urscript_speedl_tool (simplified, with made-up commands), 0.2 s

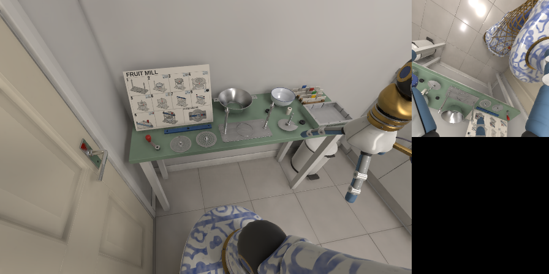R 355 407 259, 0 100 0, -98 0 -19, 142, tips 0 -109 127, 96 55 129, -94 55 129. Base. Head -11 50. Camera 1548, 0 76 64, 100 0 0

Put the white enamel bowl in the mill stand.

speedl(in_tool([0.000, 0.000, 0.000, 0.00, 0.00, 0.00]), a=5)
rq_move(0)
set_thumb([0.000, 0.000, 0.000])
set_index([0.000, 0.000, 0.000])
set_middle([0.000, 0.000, 0.000])
set_base([0.101, -0.131, 0.00])
set_head([0.00, 0.00])
